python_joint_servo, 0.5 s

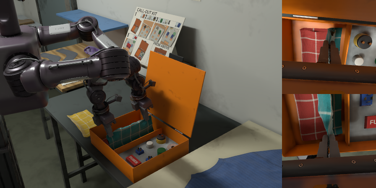R joints 101 28 -124 126 -59 -19 -13, 358 -90 881, 18 5 -98, 27 -96 1, 2. L joints 97 -6 -122 69 -62 4 4, 550 -33 881, 22 7 -97, 28 -96 0, 2. Torso joints 758. Base. Camera 135 -1228 1646, 28 85 -45, 94 -34 -6
right.servo_j([1.766, 0.486, -2.156, 2.204, -1.031, -0.329, -0.225])
right.gripper.move(0.002)
left.servo_j([1.690, -0.099, -2.130, 1.213, -1.084, 0.070, 0.063])
left.gripper.move(0.002)
torso.move(0.758)
base.move(0.000, 0.000, 0.000)

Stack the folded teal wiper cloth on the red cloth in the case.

right.servo_j([1.680, 0.346, -2.168, 2.130, -1.002, -0.406, -0.157])
right.gripper.move(0.000)
left.servo_j([1.658, -0.014, -2.168, 1.321, -1.028, -0.036, 0.084])
left.gripper.move(0.000)
